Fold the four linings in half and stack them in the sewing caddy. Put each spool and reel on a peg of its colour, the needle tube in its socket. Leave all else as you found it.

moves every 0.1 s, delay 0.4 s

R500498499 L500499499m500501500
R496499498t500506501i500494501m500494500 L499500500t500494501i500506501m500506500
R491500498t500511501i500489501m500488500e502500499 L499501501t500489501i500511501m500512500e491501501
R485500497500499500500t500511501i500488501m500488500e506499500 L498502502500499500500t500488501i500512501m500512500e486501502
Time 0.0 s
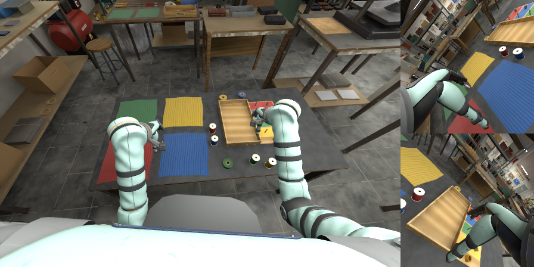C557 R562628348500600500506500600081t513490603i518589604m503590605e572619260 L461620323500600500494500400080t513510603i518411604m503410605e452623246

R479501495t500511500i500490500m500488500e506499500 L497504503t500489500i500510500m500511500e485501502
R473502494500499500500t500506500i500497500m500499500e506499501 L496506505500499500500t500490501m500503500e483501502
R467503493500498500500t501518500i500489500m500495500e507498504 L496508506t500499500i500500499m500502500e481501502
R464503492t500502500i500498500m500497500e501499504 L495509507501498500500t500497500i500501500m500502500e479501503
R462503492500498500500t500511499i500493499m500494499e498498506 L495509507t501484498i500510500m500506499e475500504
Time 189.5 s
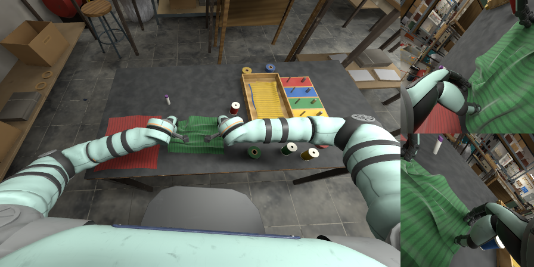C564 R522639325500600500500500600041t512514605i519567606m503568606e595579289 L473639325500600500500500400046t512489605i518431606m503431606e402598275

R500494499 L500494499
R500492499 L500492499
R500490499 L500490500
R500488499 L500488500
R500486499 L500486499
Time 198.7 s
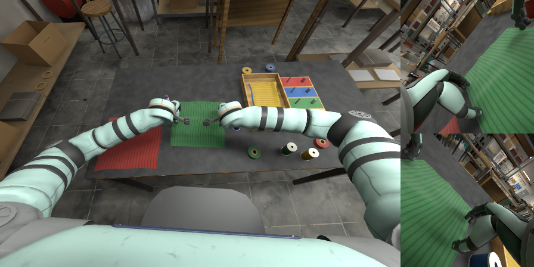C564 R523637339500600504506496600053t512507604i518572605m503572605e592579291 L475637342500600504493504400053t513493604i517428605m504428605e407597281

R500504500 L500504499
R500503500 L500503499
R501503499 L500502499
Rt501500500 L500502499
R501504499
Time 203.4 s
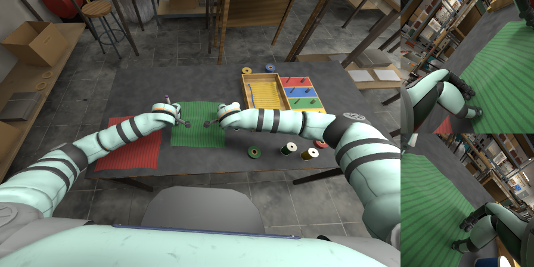C564 R523642342500600504505496600025t512507604i518543605m503547605e590580292 L475642343500600505494505400022t512493604i518459605m503458605e408598281

Rt502527496i498490495m501492497
Ri499491496 Lt501488497i499507496m500504499
Rt502525496i499494497m500495499 Lt501488496
Rt502518496m500496499 Lt502487496
Rt502517496m500495499 Lm500502499
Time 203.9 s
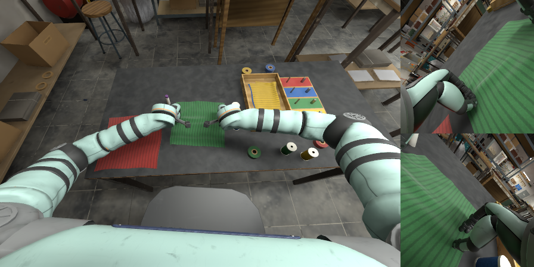C564 R523642341500600504505496600017t512509604i517535603m503543604e591580292 L475642344500600505494505400000t513474603i517466602m504465603e408598281

Rt502517495m500496499
Rt502518495m500496500
Li498507496
Rt502518495
hold
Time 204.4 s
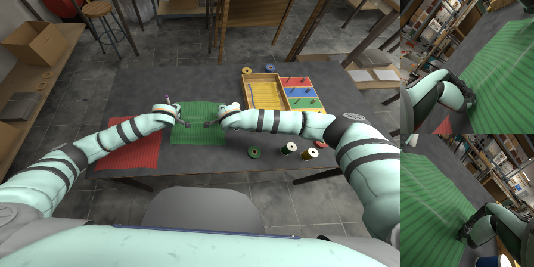C564 R523642341500600504505496600000t512523604i516530600m504535602e591581292 L475642344500600505494505400000t512472603i517466602m505466603e408599281

hold
Ri499495497 Lt502488496
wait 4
L501500500
hold
hold
R502501501t503516496i499496498 L501498501
R502499501t502508498i501505502m499508502 L501495501t501496499i500498501m499493502
R501496501t501492501i502522505m498524505 L500493500t501510502i501480505m499478504
R500493499t501480501i502536504m499536503 L500492499t500520502i500465503m499465503
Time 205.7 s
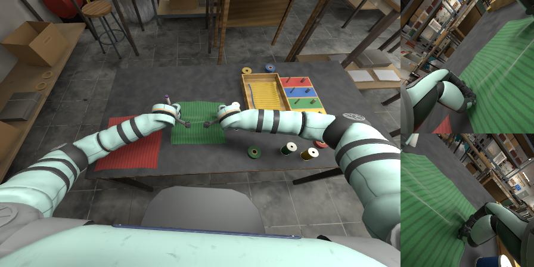C564 R523642341500600504505496600000t512526603i517531601m504532602e591581292 L475643344500600505494505400000t512472603i518466602m505466603e408599281

R500492498t500480501i500534501m500526501 L500492498t500521501i501469501m499474501
R500493498i499521499m502514499e500495503 L500492498t500513500i499480499
R500494499t500494500m501508499 L500494499m500492499
R500495499 L500495499t500502500
R500496496 L500497496e498498501
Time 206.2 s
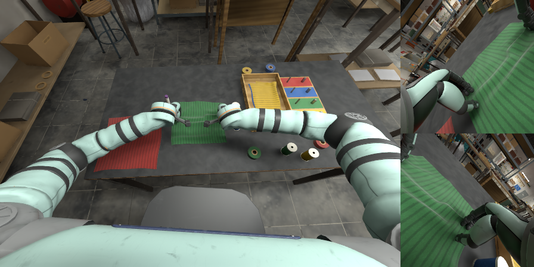C564 R523641341500600505506495600020t513520604i519551607m502554607e591580291 L475640343500600505494505400020t513480604i519448607m504446607e408598280

R500498492 L500498491e497499499
R500499488501500500500 L500498486501500500500
R500499484 L500499482
R499498481501500499500 L500499480501499500500
R499498480 L499499478501499500500
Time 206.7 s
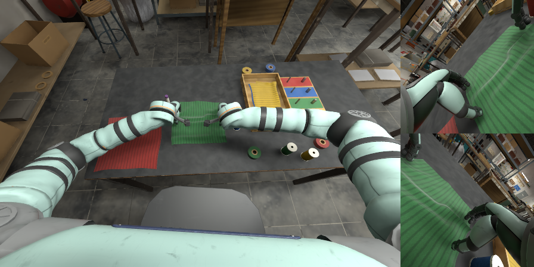C564 R523639340500600505506495600053t512506605i518572606m503572606e591578291 L475638342500600505494505400052t513493604i518429606m504428606e407597281

R499499479501500500500 L499499477
R499499480e503504496 L499499478501500500500
R500499481501499500500 L500499480
R500499483 L500499481e497503492
R500499487 L500499485501500500500e497502494
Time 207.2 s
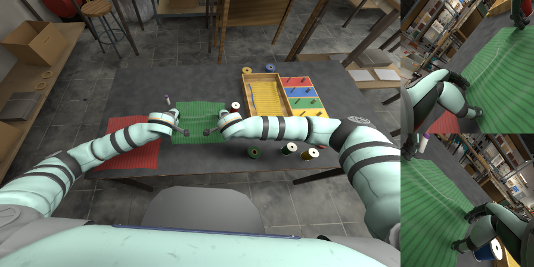C564 R523638331501600507505493600053t512506605i518572606m503572606e593581289 L475638332500600507495507400052t513493604i518429606m504428606e405600275

R500500491 L500500490e499502495
R500502495 L500503494e500501497
R500504497 L500504498
R500505499 L500505500
R500505499501500500500 L500505499
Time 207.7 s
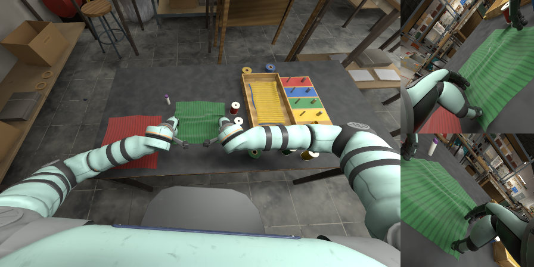C564 R523638322500600508505492600053t512506605i518572606m503572606e595584286 L474638323501600509495509401052t513493604i518429606m504428606e403603270

R500504499 L500503499
R500503499 L500502499
R500503499 L501502499
hold
R501503498t501500500 L500501499
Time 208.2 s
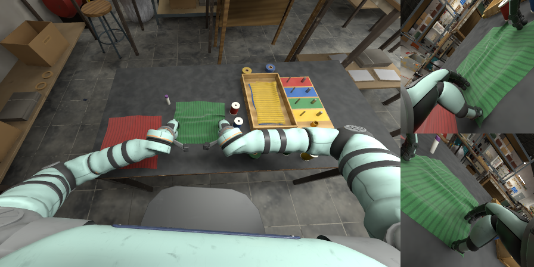C564 R522641322500600509505491600053t512506605i518572606m503572606e595586285 L474641322501600509495509401052t513493604i518429606m504428606e403603268

R501503496 L500501497
R500503493 L500501495
R500503491 L499501493t501502500
R500503489t501495501 L499500491
R499503487t501492501 L499500490t501506501
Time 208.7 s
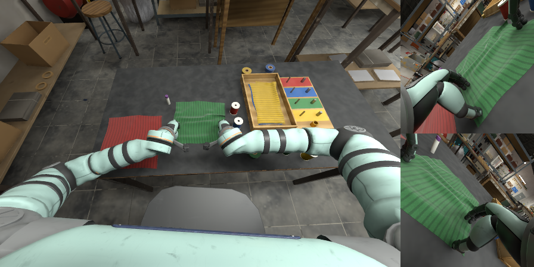C564 R522642322500600508505492600051t512508604i518572606m503572606e595586286 L474642322501600509495509401051t512492604i518429606m504428606e403603269

R499503487t500487501e499504498 L499500490t500508501
R499502487t501483501 L499500490
R499502487t500480500 L499501490t500510500
R500503488t501478500 L499501490t500511499
R500503489t500477499 L499501492e498499498
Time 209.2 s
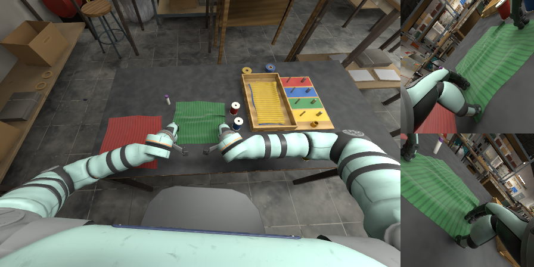C564 R522642317500600509505491600041t513519604i518572606m503572606e595588283 L474642318501600509495509401047t513488605i518429606m504428606e402604266

R500503491t500475499 L499501494t499512499e499499500
Rt500475498
Rt500476497 L500501498t499510499
Rt500476496 Lt499510499
Rt500477496 Lt499510499
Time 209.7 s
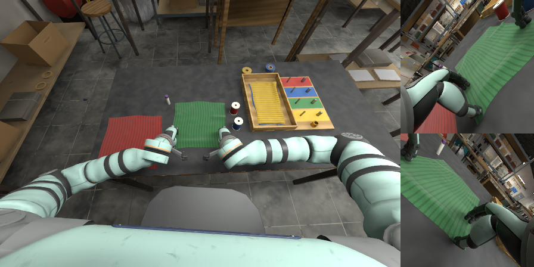C564 R522641313500600509505491599044t513515605i518572606m503572606e595589282 L473641315501600509495509401050t513491605i518429606m504428606e401605263

hold
hold
Rt500484497
Rt500487497
Rt500490497
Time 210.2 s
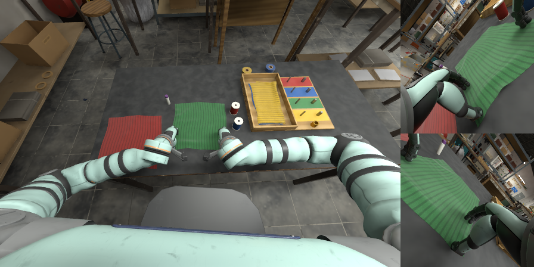C564 R522641312500600508505492600054t513505604i518572606m503572606e595590282 L473641314501600509495509401052t513493604i518429606m504428606e401605263

Rt501493497
Rt501494498
L500500498t500507500
R500499499t500494499 L500498499t500506500
R500497501 L501496501t500504500
R500494501 L501494501t500501500
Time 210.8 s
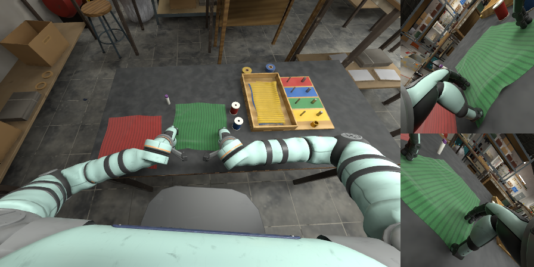C564 R522642312500600508505492600058t513502602i518572606m503572606e595590282 L473641314501600509495509401053t513495604i518429606m504428606e401605263

R500492500t500506502 L500492500t500496500
R500492499t500510503 L500492499t500494500
R500493500t500510503 L500493500
R500496504t500505502 L501496504
R501498509499500500500 L501498509499499500500
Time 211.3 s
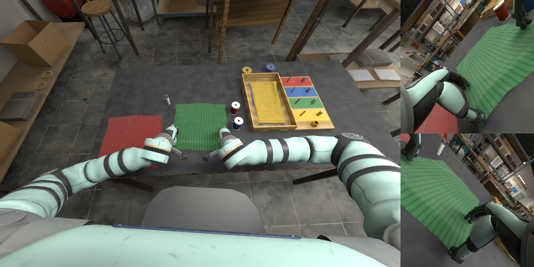C564 R522640312500600509505491600063t513496601i518572606m503572606e595589282 L474640315501600509495509401058t512499604i518429606m504428606e401605264

R502499515e500488509 L501499515e503495512
R502499520499500500500 L501499519499500500500
R502498523499499500500 L501498522499500500500
R503498523499499500500 L501498523499499500500
R503498523498500500500 L501498523499499500500
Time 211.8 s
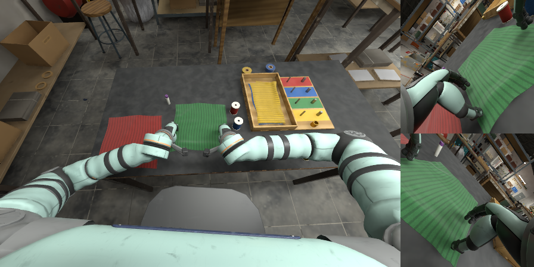C564 R522639316500600508505492600053t513506605i518572606m503572606e595588283 L474638318501600508496508400053t513494604i518429606m504428606e402605265

R502499523 L501499523499500500500
R502499522499499501500 L501499522499500500500e505492517
R502498519 L501498519499500500500
R502498514500500500500e497492506 L501498513499500500500
R501499509 L501499508
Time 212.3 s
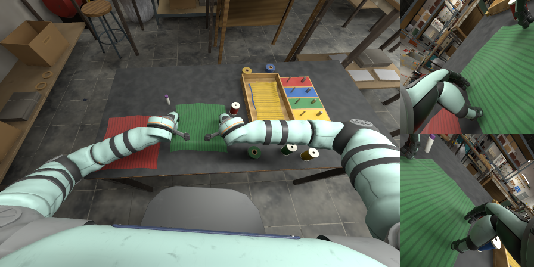C564 R524639329501600505504495600053t513506605i518572606m503572606e595582287 L474638331500600506496506400053t513494604i518429606m504428606e405602273

R501502504500500500500 L500501503
R500504500 L500504500
R500504498 L500505499
R500504499 L500504499
R500504499 L500503499
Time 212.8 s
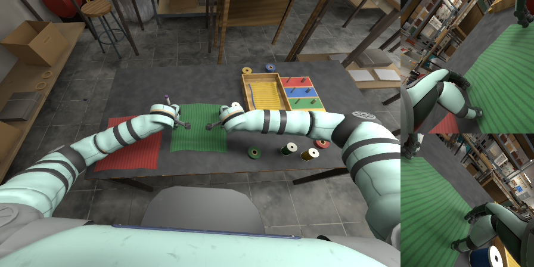C564 R524639337500600504503496600053t513506605i518572606m503572606e594578290 L475638339500600504497504400053t513494604i518429606m504428606e407599279

R500503499 L500503499
R500502499 L500502499
R501503499 L500501499
R501504499 L500501500
Rt500501500 L501501500
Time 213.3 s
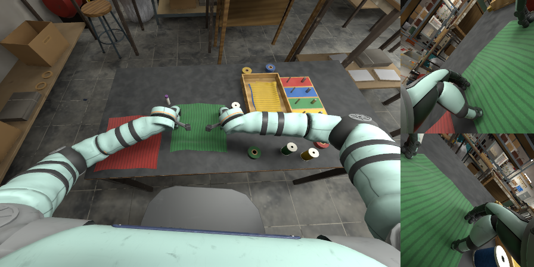C564 R524642337500600504503496600053t513506605i518572606m503572606e593580290 L475641339500600504497504400053t513494604i518429606m504428606e407600278

hold
R501504499t500501499 L500501500
hold
Lt501499501
Rt500505501i500497500m500496500 Lt501495501i500502500m500504500
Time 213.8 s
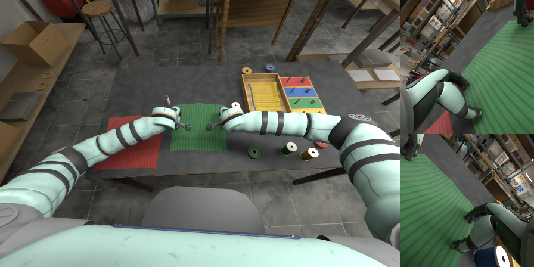C564 R524642338500600503503497600053t513507605i518572606m503572606e593580291 L475642339500600504496504400053t512494604i518429606m504428606e408600279

Rt500507501i500496500m500495500 Lt501494500i500503499m500505499
Ri500496500m500495500 Lt501496500m500505500
R501504500i500496500m500495500 Lt501496500i500504500m500505500
Ri500495500m500494500 Lt501495500i500505500m500505500
Ri500495500m500494500 Li500505500m500505500
Ri500494500m500494500 Li500505500m500505500
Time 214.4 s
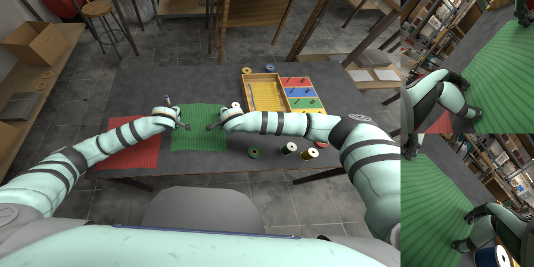C564 R524642338500600503503497600048t513508604i518569606m503568606e593580291 L475642339500600503496503400049t512493605i518431605m504432605e408600279

Rt500501500i500494500m500494500 Li500505500m500505500
Ri500494500m500494500 Li500505500m500505500
Ri500494500m500494500 Lt501494500i500505500m500505500
Ri500494499m500494499 Lt501499500i500505500m500505500
Ri500494499m500494499 Li500505500m500505500
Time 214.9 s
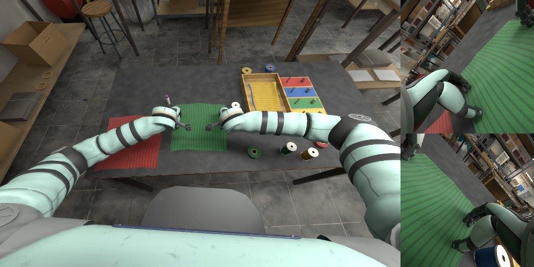C564 R524642338500600502503498600040t512508604i518561606m503560606e593580291 L475642339500600503496503400041t512493604i518438605m504439605e408600279

Ri500495500m500494499 Li500505500m500505500
Ri500496500m500495500 Li500505500m500505500
Ri500496500m500496500 Li500505500m500505500
Ri500495500m500496500 Li500505500m500505500
Rm500495500 Li500505500m500505500
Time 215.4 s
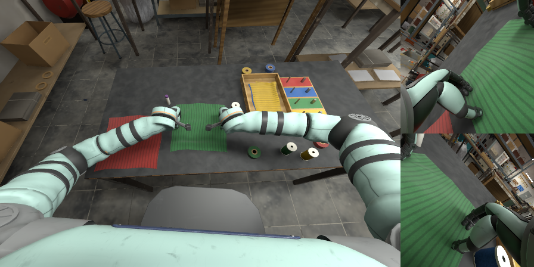C564 R524642338500600503503497600033t512507604i518552605m503551605e593580291 L475642339500600503496503400034t512494604i518446605m504447605e408600279

Ri500495500m500495500 Li500505500m500505500
Ri500495500m500495500 Li500506500m500505500
Ri500494499m500495500 Li500506499m500506499
Ri500494498m500494500 Li500506498m500501499
Rt501516499i499494497m501496498 Lt501486499i500506498m500504498
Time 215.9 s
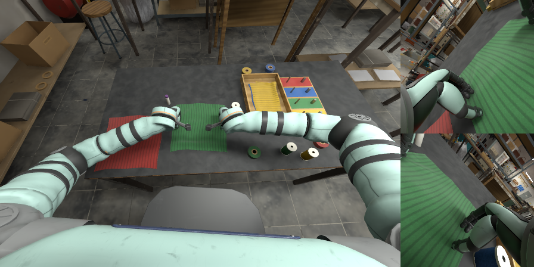C564 R524642338500600503503497600026t513507604i518546605m503545605e593580291 L475642339500600503496503400027t512494604i518453606m504455606e408600279

Rt502530495i498487494m501493495 Lt502472495i499512494m500507496
Rt504542488i497482489m501488492 Lt503460489i498519489m501511494
Rt504540487i498483490m501490495 Lt504464487i497518488m501512494
Rt503529488i498488492m501492497 Li498515490
Rt505528488 Lt505475489m501506498
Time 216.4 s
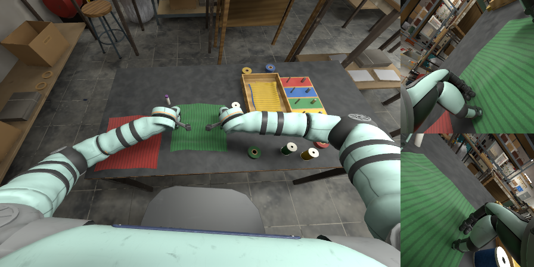C564 R524642338500600503503497600017t512509604i517537603m504540605e593580291 L475642339500600503496503400017t512491604i518462604m504459604e408600279

Rt505529487i498488491 Lm501506497
Rt505530486 Lt505474488
Lt505473487
Rt505530486
Li497516489
hold
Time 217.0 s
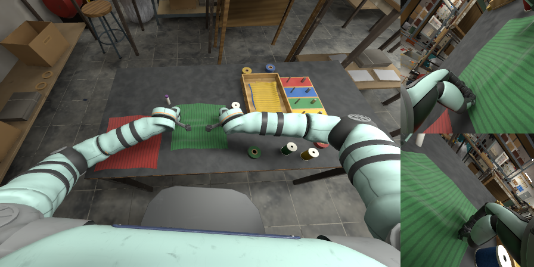C564 R524643337500600503503497600000t511526603i516529600m504531601e593580290 L475643339500600504497504400000t511471602i517468602m504468602e408600279

R500499500500500500500
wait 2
Rt506528486 Lt506474487
hold
R500498499t506525489i498490493m500497498 L500497499t505477490i498512492m501503497
R501495499t504507498i501509503m499514503 L500495499t503494499i501493502m499487503
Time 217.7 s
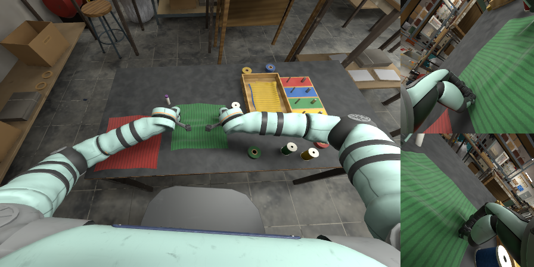C564 R524643337500600503503497600000t510529602i516531601m504532602e593580290 L475643339500600504496504400000t511470602i517467602m504467603e408600278

R501493499t502483503i503534507m499538506 L500494499t502519503i503468505m498467504
R500492499t502471502i503543504m499539503 L500493499t502530502i503460503m500459502
R500492499i500534501 L500492499t501530502i500466501m501473500
R500493499t500483499i498519497m500515497 L500492499i498481498m502484498
R500494499i498507498 L500493499
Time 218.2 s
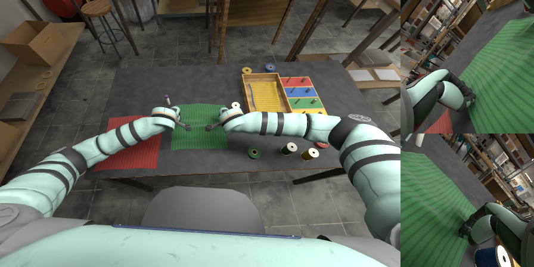C564 R524642337500600503503497600000t511530602i517534602m504536603e593580290 L475642339500600504497504400000t511468602i517464603m503463603e408600278

R500495499t500497500 L501495500
Ri500501500
R500498499 L500498499
hold
L500499498
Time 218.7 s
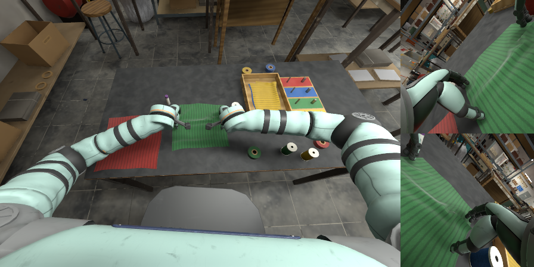C564 R524639337500600503503497600062t512502604i518577606m503577606e594579290 L475639339500600504497504400063t513499605i518423606m503424606e407599279

R500499498501500500500 L500499496
R501499497 L500498495501499500500
R501499497501499500500 L500498495502499500500
R501499497502499500500 L500499495
R500499497502499500500 L499499495501499500500
R500498497 L499499495501499500500
